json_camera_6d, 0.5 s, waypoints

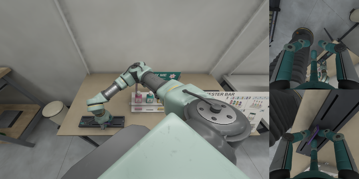R -198 231 662, 0 65 76, 0 -76 65, 24, tips 0 -20 146, 17 10 146, -17 10 147. L -552 284 146, 0 65 76, -90 -34 29, 26, tips 0 21 147, 18 -10 146, -18 -11 146. Base. Head -38 49. Camera 1515, 0 -65 -76
{"right": {"position": [-0.198, 0.231, 0.662], "rotation": [-1.000, 0.004, -0.002, -0.005, -0.759, 0.651], "gripper": 0.024, "thumb": [0.000, -0.020, 0.146], "index": [0.017, 0.010, 0.146], "middle": [-0.017, 0.010, 0.147]}, "left": {"position": [-0.552, 0.284, 0.146], "rotation": [-0.444, 0.678, -0.585, -0.896, -0.335, 0.292], "gripper": 0.026, "thumb": [0.000, 0.021, 0.147], "index": [0.018, -0.010, 0.146], "middle": [-0.018, -0.011, 0.146]}, "base": [0.000, 0.000, 0.000], "head": [-0.672, 0.860]}

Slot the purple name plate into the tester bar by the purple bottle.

{"right": {"position": [-0.198, 0.231, 0.661], "rotation": [-1.000, -0.003, -0.002, 0.001, -0.754, 0.657], "gripper": 0.008, "thumb": [0.000, -0.013, 0.146], "index": [0.010, 0.006, 0.146], "middle": [-0.008, 0.005, 0.146]}, "left": {"position": [-0.552, 0.285, 0.146], "rotation": [-0.445, 0.677, -0.586, -0.896, -0.337, 0.290], "gripper": 0.025, "thumb": [0.000, 0.022, 0.146], "index": [0.017, -0.011, 0.146], "middle": [-0.018, -0.011, 0.146]}, "base": [0.000, 0.000, 0.000], "head": [-0.686, 0.863]}
